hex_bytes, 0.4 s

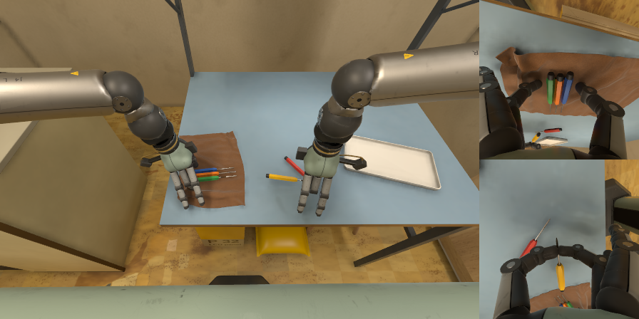R 194 527 289, 2 100 -6, -20 -5 -98, 0, tips 0 -10 128, 23 83 143, 0 5 130, -23 83 142. L -134 555 334, 26 97 3, -13 1 99, 54, tips 0 36 145, 23 -101 131, 0 -35 147, -23 -102 129. Base. Camera 576, 0 82 57, 100 0 0

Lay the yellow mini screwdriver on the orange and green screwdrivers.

4107137E280D8445BAFF7800800800800800800800800800800800800805804801800800800919800800800800800800800800800800800800800800800
